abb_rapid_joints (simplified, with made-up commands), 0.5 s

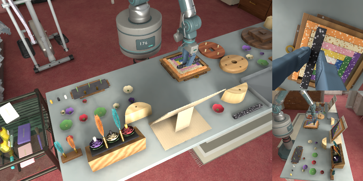R joints -16 37 111 -2 32 -83, 528 119 70, 2 0 -100, -98 -18 -2, 17. Torso joints 161. Base. Camera 1384 -395 860, -67 15 -73, 27 96 -5
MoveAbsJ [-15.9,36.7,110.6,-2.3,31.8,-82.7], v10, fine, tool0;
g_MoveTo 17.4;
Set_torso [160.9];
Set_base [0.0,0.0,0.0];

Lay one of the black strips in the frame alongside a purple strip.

MoveAbsJ [-19.8,29.3,130.1,-2.4,20.3,-77.5], v300, fine, tool0;
g_MoveTo 13.1;
